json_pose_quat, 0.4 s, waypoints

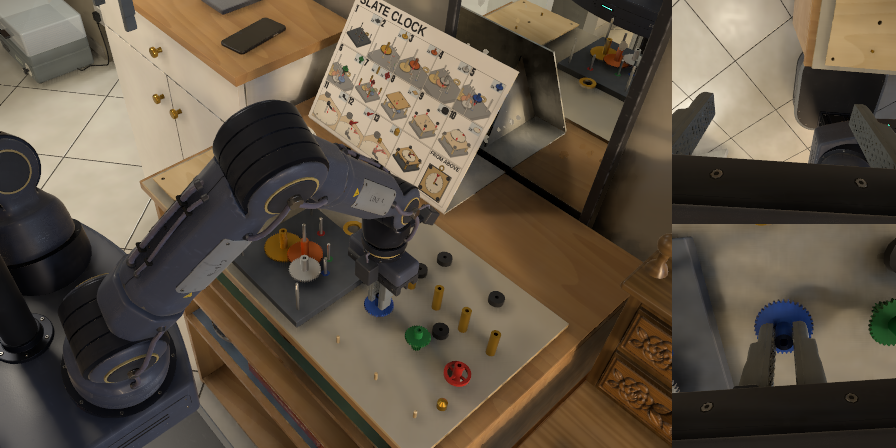R 451 -284 53, 0 0 -100, 1 -100 0, 14. L 364 340 338, 0 0 -100, 0 -100 0, 110. Base. Camera -46 -748 914, 46 53 -71, 76 -65 1
{"right": {"position": [0.451, -0.284, 0.053], "rotation": [0.001, -1.000, -0.004, 0.000], "gripper": 0.014}, "left": {"position": [0.364, 0.340, 0.338], "rotation": [0.000, 1.000, 0.000, -0.001], "gripper": 0.110}, "base": [0.000, 0.000, 0.000]}

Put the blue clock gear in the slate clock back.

{"right": {"position": [0.451, -0.282, 0.074], "rotation": [0.000, -1.000, 0.000, 0.001], "gripper": 0.000}}
